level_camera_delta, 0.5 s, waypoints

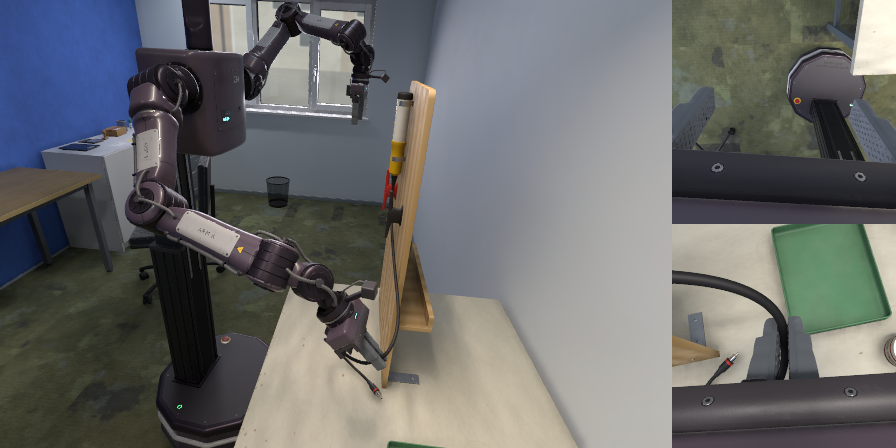R 113 522 493, 66 74 -15, -22 0 -98, 7. L 89 198 1318, 0 100 0, -21 0 -98, 110. Base. Camera 760, 2 43 90, 100 -6 0

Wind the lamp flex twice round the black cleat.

R494380452500503500499 L500500500500500500500 B500500500
